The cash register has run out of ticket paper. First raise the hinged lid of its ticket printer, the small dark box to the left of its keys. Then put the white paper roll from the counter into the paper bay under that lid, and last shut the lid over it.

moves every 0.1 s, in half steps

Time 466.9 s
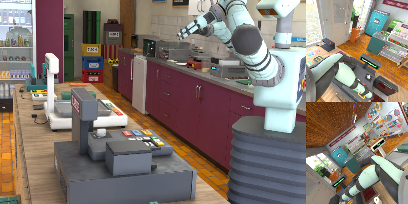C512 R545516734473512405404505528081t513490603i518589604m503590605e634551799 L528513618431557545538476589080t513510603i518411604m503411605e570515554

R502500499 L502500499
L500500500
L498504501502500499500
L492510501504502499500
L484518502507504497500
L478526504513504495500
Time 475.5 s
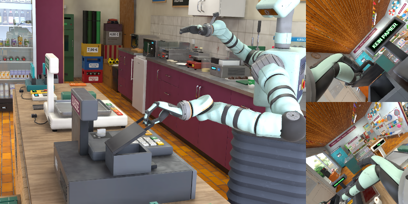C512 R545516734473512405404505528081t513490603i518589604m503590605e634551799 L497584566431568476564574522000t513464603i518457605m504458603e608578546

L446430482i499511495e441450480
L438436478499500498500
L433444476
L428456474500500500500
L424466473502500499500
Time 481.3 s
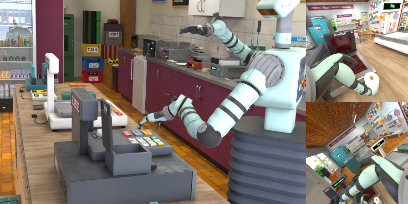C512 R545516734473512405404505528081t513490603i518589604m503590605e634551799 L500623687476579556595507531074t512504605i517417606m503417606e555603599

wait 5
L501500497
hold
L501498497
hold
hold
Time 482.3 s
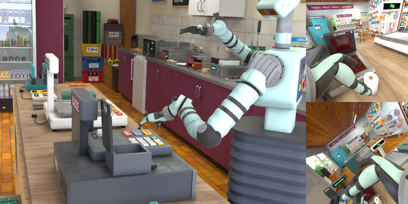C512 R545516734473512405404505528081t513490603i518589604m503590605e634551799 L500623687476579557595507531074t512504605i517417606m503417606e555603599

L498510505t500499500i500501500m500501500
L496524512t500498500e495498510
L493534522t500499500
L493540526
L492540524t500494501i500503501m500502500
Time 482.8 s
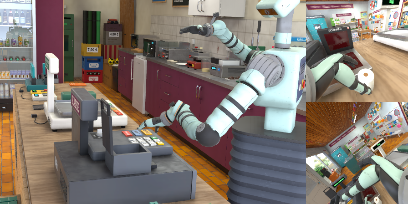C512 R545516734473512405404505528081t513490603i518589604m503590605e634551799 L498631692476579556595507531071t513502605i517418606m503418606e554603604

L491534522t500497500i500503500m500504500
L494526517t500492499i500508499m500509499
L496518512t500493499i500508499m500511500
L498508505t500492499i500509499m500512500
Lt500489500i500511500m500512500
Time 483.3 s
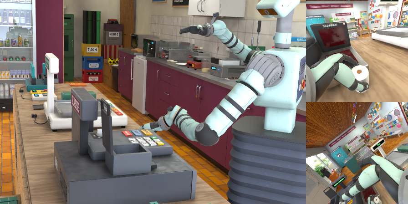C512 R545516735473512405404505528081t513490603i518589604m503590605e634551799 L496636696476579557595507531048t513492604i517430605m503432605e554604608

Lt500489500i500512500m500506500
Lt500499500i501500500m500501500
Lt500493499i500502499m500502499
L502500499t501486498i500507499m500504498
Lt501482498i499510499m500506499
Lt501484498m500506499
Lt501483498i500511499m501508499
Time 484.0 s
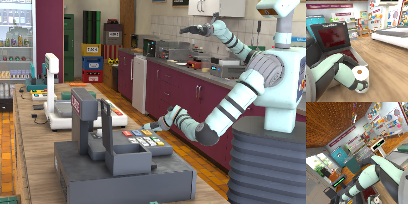C512 R545516734473512405404505528081t513490603i518589604m503590605e634551799 L496636696476579557595507531044t513489604i517433605m503433605e554604609

hold
hold
L504480499e492494497
L506458498
L505434496
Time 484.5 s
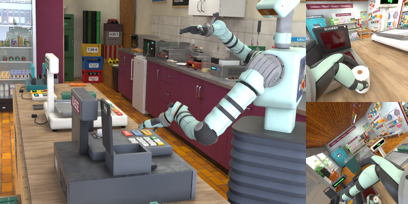C512 R545516735473512405404505528081t513490603i518589604m503590605e634551799 L497630696476579557595507531044t513490605i518433605m504434606e553603608

L505416490500498500500e490490495
L504406481500496500500e487488494
L502400471500496500500e487488494
L500400461500496500500e488488492
L497406452500496500500e489488489
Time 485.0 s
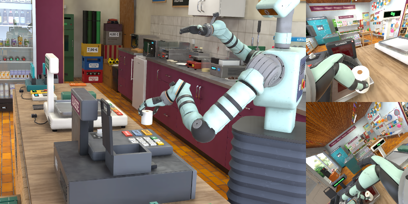C512 R545516735473512405404505528081t513490603i518589604m503590605e634551799 L497604689475579556594506534044t513490605i518433605m504434606e550600606

L496418438500494500500e492488478
L493432424500494500500e496488461
L489450408500494500500e502486444
L488466400500494500500e512486429
L488476395500492500500e520484422
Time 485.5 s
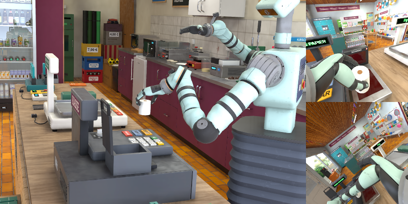C512 R545516734473512405404505528081t513490603i518589604m503590605e634551799 L494590666472579555592506539044t513490605i518433605m504434606e550597594

L488480394499492498500e525478418
L488482394499494498500e531476418
L486484396500494500500e536474420
L486486396500494500500
L488486395500494500500
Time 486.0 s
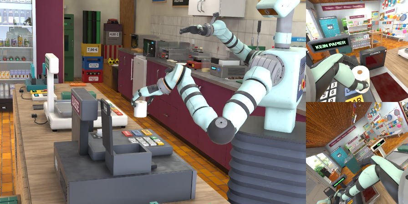C512 R545516734473512405404505528081t513490603i518589604m503590605e634551799 L490585637470579554590505544044t513490605i518433605m504434606e560590571

L488488395500494500500
L486490396499492498500
L486492396499492498500
L488496395500494500500
L488498395500494500500
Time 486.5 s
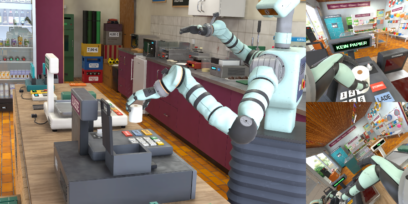C512 R545516734473512405404505528081t513490603i518589604m503590605e634551799 L487583608468579553587504549044t513490605i518433605m504434606e574585557

L488500395498494501500e540500481
L487502398498494501500
L487504398500492500500t502482497
L489506397500492500500
L490510401500494500500
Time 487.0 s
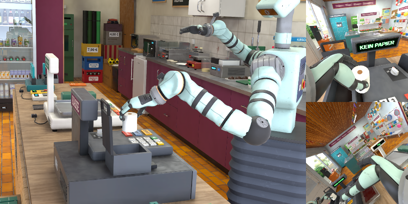C512 R545516734473512405404505528081t513490603i518589604m503590605e634551799 L483584579465579551585503553043t513490605i518433605m504434606e583584553

L493518415
L497524430498496501500
L500522449
L502518465e504510505
L502510482
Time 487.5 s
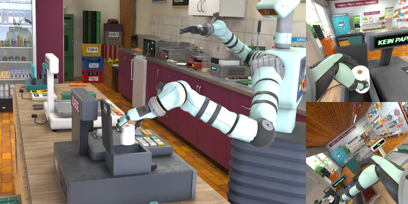C512 R545516734473512405404505528081t513490603i518589604m503590605e634551799 L483590563464579550584504555043t514490605i518433605m504434606e587585553

hold
hold
hold
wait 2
L501498504
hold
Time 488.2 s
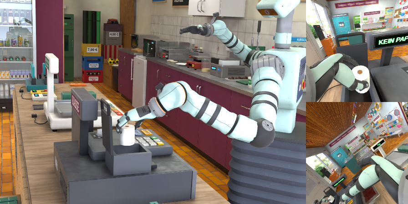C512 R545516734473512405404505528081t513490603i518589604m503590605e634551799 L483590564464579550584504555043t514490605i518433605m504434606e587586553

hold
hold
L504512499
L505526496
L505538496
L503550497
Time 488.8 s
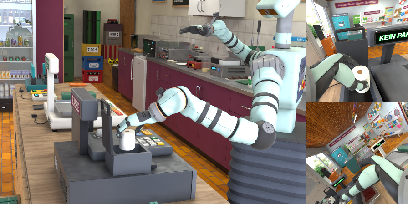C512 R545516734473512405404505528081t513490603i518589604m503590605e634551799 L483595563464579550584504555043t514490605i518433605m504434606e588589554

L501552497
L502548499
L502542499
L502534499
L503524501
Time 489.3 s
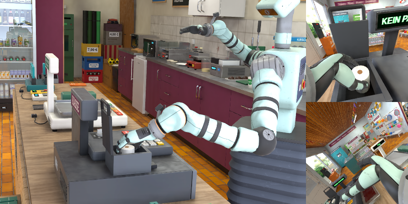C512 R545516734473512405404505528081t513490603i518589604m503590605e634551799 L483608563464579550584504555043t514490605i518433605m504434606e590594558

L503514501
L502506499
hold
hold
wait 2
L501500502t500491499i499505499m500503499
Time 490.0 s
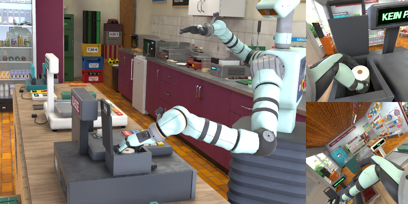C512 R545516734473512405404505528081t513490603i518589604m503590605e634551799 L483610563464579550584504555043t514490605i518433605m504434606e590595559

Lt499500500i500501500m500501500
Lt500501500i500499500m500499500
Lt500501500i500498500m500498500
Lt501501500i500497500m500497500
Lt501502500i500497500m500497500
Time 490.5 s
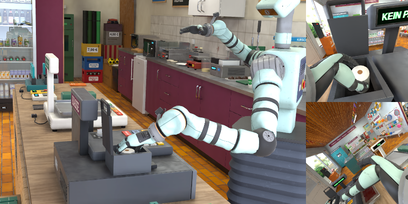C512 R545516734473512405404505528081t513490603i518589604m503590605e634551799 L483610563464579550584504555050t514493605i518430605m504430606e590595559

Lt500503500i500497500m500497500
Lt500501500
L502490499t499500500
L501472497
L503450497498500501500t499499500e493482488
L505428496496500501500e491474482
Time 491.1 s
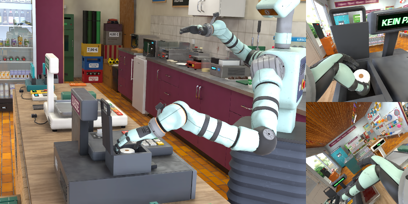C512 R545516734473512405404505528081t513490603i518589604m503590605e634551799 L483604562464579549584504555053t513494605i518428605m504429606e590593557

L506422500491500504500t500499500i500501500m500501500
L507432502479498508500t500494500i500504500m500502500
L508440503473498512500t500498500i500502500
L509444507469498514500t500495500i500505500m500505500
L511446507467498515500t500496500i500505500m500505500
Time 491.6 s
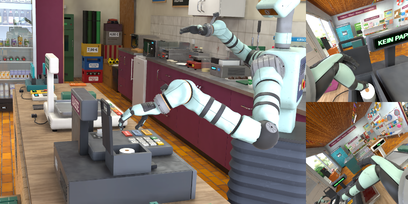C512 R545516734473512405404505528081t513490603i518589604m503590605e634551799 L485586562456584532582522553046t513490605i518431605m504431606e590587553

L510448505467500515500t500496500i500505500m500505500
L506452504469500514500t500496500i500505500m500506500
L501454504469498514500t500496500i500505500m500506500
L494454500469498514500t500496500i500505500m500505500
L484452497467498515500t500496500
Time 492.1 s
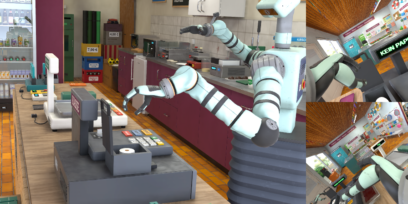C512 R545516734473512405404505528081t513490603i518589604m503590605e634551799 L485572562445583505576548543032t513484605i518439605m504440606e589584552

L474454495468498516500t500499500
L465458492468498516500t500494499i500504499m500503499
L462464489469498514500t500498500i500501500m499500500
L463470488473498512500
L465486487478498510500m500499500
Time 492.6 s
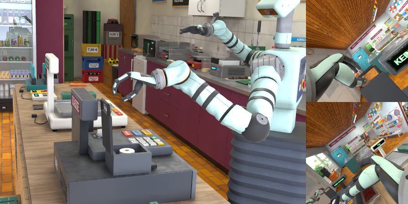C512 R545516734473512405404505528081t513490603i518589604m503590605e634551799 L475561559435573481568568527025t513480604i518442605m503442605e581581552

L461506487486500508500i500499500
L461520487
L468528489
L475526490t500494500i500506500m500506500
L483520494t500489500i500511500m500511500
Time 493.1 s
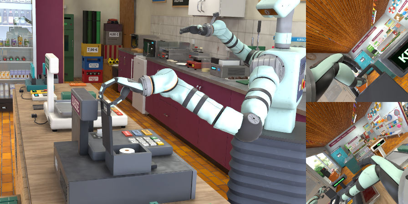C512 R545516734473512405404505528081t513490603i518589604m503590605e634551799 L465566555433570476566571523024t513479605i518443605m504443605e576582554

L492512497t500495499i500503500m500501500
L497504499t500499500i500502500m500501500
Lt500496500i500503500m500504500
Lt500494499i499506499m500504499
Lt500499500i500503500m500502500
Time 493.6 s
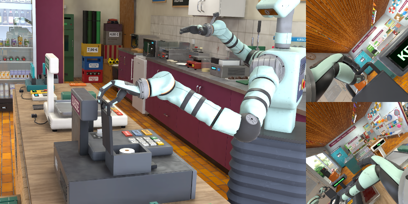C512 R545516734473512405404505528081t513490603i518589604m503590605e634551799 L464568555433570476566571523007t513471604i518451605m504450605e576582555

Lt500498500i500505500m500505500
Lt500501500i500504500m500504500
Li500506500m500505500
Lt500499500i500503500m500501500
Lt500492498i500504498m500501499
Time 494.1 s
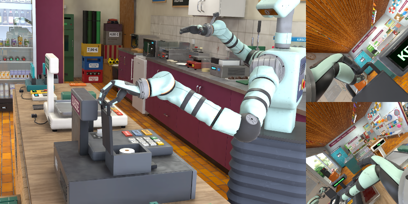C512 R545516734473512405404505528081t513490603i518589604m503590605e634551799 L464568555433570476566571523003t513471604i518456606m504455605e576582555

Lt501486496i499508496m500503498
Lt501483494i499509495m500504498
hold
Li499508496m500502499
hold
hold
L504494500i499508497
L506492500
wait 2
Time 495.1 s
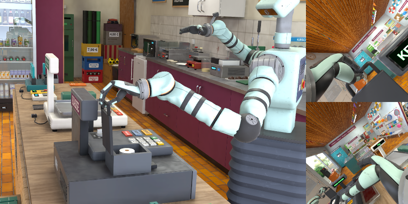C512 R545516734473512405404505528081t513490603i518589604m503590605e634551799 L464568555433570476566571523000t513468604i518458605m504459603e576583555

L519492506
L538492511
L558496519498500501500
L573502524499500503500e554522495
L583512526499500503500
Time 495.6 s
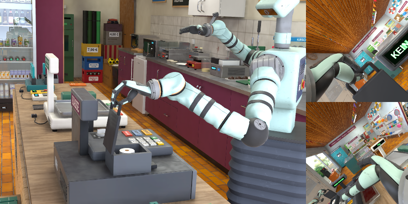C512 R545516734473512405404505528081t513490603i518589604m503590605e634551799 L474569559432569476565572523000t513468604i517459605m504459603e584586554

L587524527
L583536528499500503500
L578546526
L573556524e581536527
L565562520501500502500e578532532
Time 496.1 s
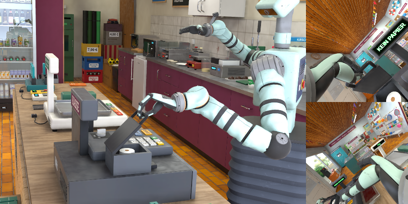C512 R545516734473512405404505528081t513490603i518589604m503590605e634551799 L494580566431568475564574522000t513467604i517458605m504459603e605598560

L554564518499500503500e572530537
L542562514
L531558510i499509496m500502499
L524552508500500500500
L517540506
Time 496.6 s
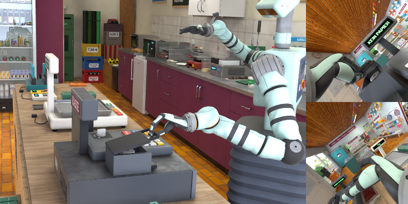C512 R545516734473512405404505528081t513490603i518589604m503590605e634551799 L503597569429566474562575522000t513465604i517457605m503459603e619605570

L512530504
L510524503500500500500
L509518501
L507512502
L507508502
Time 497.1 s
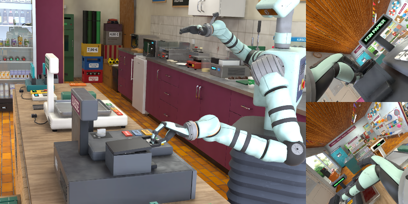C512 R545516734473512405404505528081t513490603i518589604m503590605e634551799 L505603569429566474562575522000t513465603i517457605m503459603e622607575

L505506502
L505504502
L504504500
L504504500i499511496m501503499
L505504502
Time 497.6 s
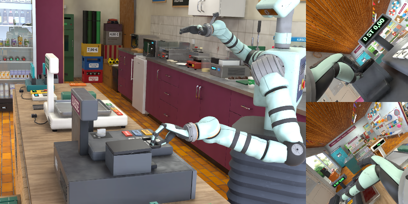C512 R545516734473512405404505528081t513490603i518589604m503590605e634551799 L505604569429566474562575522000t513465603i517457605m504459603e622608576

hold
L506504500
L506504500
L504504500t500489496i501512495
L504504500
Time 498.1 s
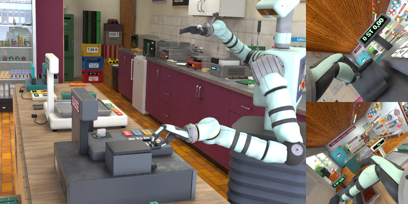C512 R545516734473512405404505528081t513490603i518589604m503590605e634551799 L505605569429566474562575522000t512465603i515457605m504459603e622608576

L506504500
L506504500
hold
hold
L504504500t500494498i501506498m500501500
L504506499t500501500i500501500m500501500
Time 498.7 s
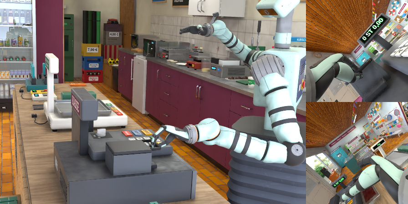C512 R545516734473512405404505528081t513490603i518589604m503590605e634551799 L505606570429566474562575522000t512465604i515456606m504459604e622609577

L504508499i500499500m500499500
L502510499500500500500i500502499m500500499
Lt500501500i500502499m500500499
Lt500502500i500502499m500499499
Lt500508500i499493498m500491500
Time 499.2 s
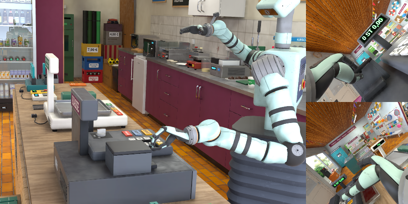C512 R545516734473512405404505528081t513490603i518589604m503590605e634551799 L505607569429566474562576522000t512467604i515453606m504457603e623609577

Lt500513501i500488498m500485501
Li501486499
Li502492500m499492501
Li502498501
L502498499i502501501
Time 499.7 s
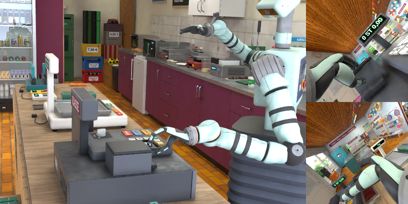C512 R546516734473512405404505528081t513490603i518589604m503590605e634551799 L505607569429566474562575522025t512479605i517440605m503442605e623609578

L507488502m500499501e506490487
L517476504
L530464510
L537452514
L530436510
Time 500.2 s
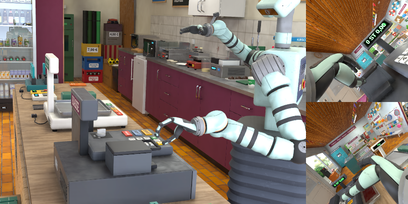C512 R546516734473512405404505528081t513490603i518589604m503590605e634551799 L512597572429566474562575522026t512480605i518441605m503441606e627605574

L517428504
L507430502e483476460
L503440501e479474457
L502456499e483454442
L502466495e484380390
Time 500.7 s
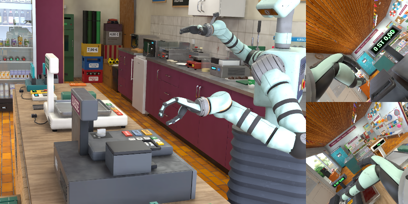C512 R545516734473512405404505528081t513490603i518589604m503590605e634551799 L513581572429566474562575522026t512480605i518441605m504441606e623597562

L499476498e470308364
L500490504e468358416
Le484450476
hold
hold
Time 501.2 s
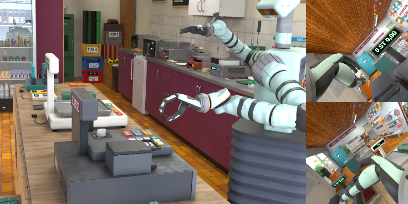C512 R545516734473512405404505528081t513490603i518589604m503590605e634551799 L513579572429566474562575522026t512480605i518441605m504441606e619570544

hold
L500500500
hold
L497504499
hold
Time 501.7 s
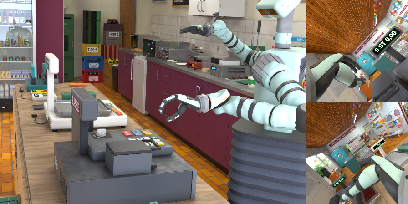C512 R546516734473512405404505528081t513490603i518589604m503590605e634551799 L513580572429566474562575522026t512480605i518441605m504441606e618571544

hold
hold
hold
hold
hold
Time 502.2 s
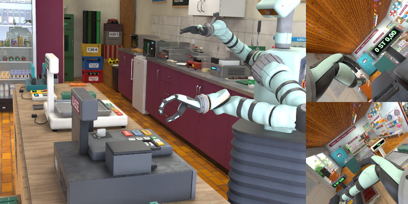C512 R546516734473512405404505528081t513490603i518589604m503590605e634551799 L513580572429566474562575522026t512480605i518441605m504441606e618571544

hold
hold
hold
hold
hold
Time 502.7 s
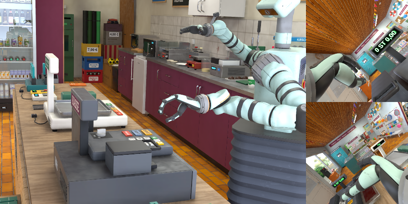C512 R546516734473512405404505528081t513490603i518589604m503590605e634551799 L513580572429566474562575522026t512480605i518441605m504441606e618571544

done
